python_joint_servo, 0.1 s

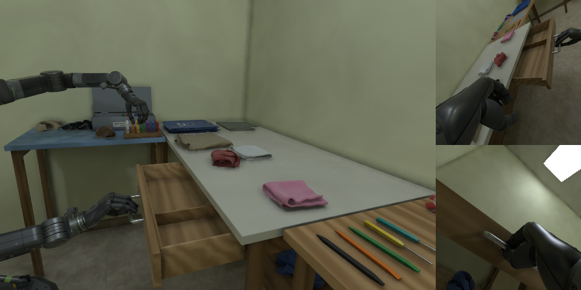R joints 2 9 -15 99 48 25 -44, 542 -173 719, 94 -1 -35, 35 0 94, 0, tips 16 44 123, 21 53 126, 5 47 123, -12 48 121, -27 58 109. L joints 118 56 -104 82 120 -55 -31, 602 267 928, 5 -7 -100, -63 77 -9, 25, tips 15 -27 124, 21 -67 125, 4 -67 125, -12 -67 122, -28 -69 109. Torso joints 173. Base. Camera 498 -939 1139, 39 88 -26, 92 -39 4
right.servo_j([0.030, 0.165, -0.270, 1.728, 0.840, 0.434, -0.768])
right.gripper.move(0.000)
right.move_thumb(0.016, 0.044, 0.123)
right.move_index(0.021, 0.053, 0.126)
right.move_middle(0.005, 0.047, 0.123)
right.move_ring(-0.012, 0.048, 0.121)
right.move_little(-0.027, 0.058, 0.109)
left.servo_j([2.058, 0.970, -1.812, 1.436, 2.095, -0.952, -0.539])
left.gripper.move(0.025)
left.move_thumb(0.015, -0.027, 0.124)
left.move_index(0.021, -0.067, 0.125)
left.move_middle(0.004, -0.067, 0.125)
left.move_ring(-0.012, -0.067, 0.122)
left.move_little(-0.028, -0.069, 0.109)
torso.move(0.173)
base.move(0.000, 0.000, 0.000)

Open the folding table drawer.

right.servo_j([-0.018, 0.173, -0.269, 1.768, 0.833, 0.451, -0.767])
right.move_thumb(0.019, 0.071, 0.108)
right.move_index(0.019, 0.032, 0.117)
right.move_middle(0.005, 0.042, 0.121)
right.move_ring(-0.012, 0.046, 0.120)
right.move_little(-0.027, 0.057, 0.109)
left.servo_j([2.058, 0.970, -1.813, 1.436, 2.094, -0.952, -0.538])
left.move_middle(0.004, -0.067, 0.126)
